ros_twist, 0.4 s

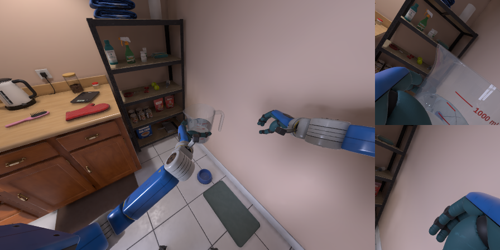R 570 -306 203, 40 25 -88, 92 -19 36, 25, tips 15 27 124, 21 67 125, 4 67 125. L 571 -33 200, 69 -70 -18, -71 -70 0, 96, tips 13 14 121, 19 -105 122, 3 -101 126. Base. Camera 144 -1 556, 77 3 -63, 4 -100 0

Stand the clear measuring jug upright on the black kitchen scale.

right_twist: {linear: {x: 0.000, y: 0.001, z: 0.000}, angular: {x: 0.00, y: 0.00, z: 0.00}}
right_gripper: {position: 0.025}
right_thumb: {thumb_x: 0.000, thumb_y: 0.000, thumb_z: 0.000}
right_index: {index_x: 0.000, index_y: 0.000, index_z: 0.000}
right_middle: {middle_x: 0.000, middle_y: 0.000, middle_z: 0.000}
left_twist: {linear: {x: 0.000, y: 0.000, z: 0.000}, angular: {x: 0.00, y: 0.00, z: 0.00}}
left_gripper: {position: 0.088}
left_thumb: {thumb_x: 0.000, thumb_y: 0.000, thumb_z: 0.000}
left_index: {index_x: 0.000, index_y: 0.000, index_z: 0.000}
left_middle: {middle_x: 0.000, middle_y: 0.000, middle_z: 0.000}
cmd_vel: {linear: {x: 0.261, y: 0.107}, angular: {z: 0.378}}
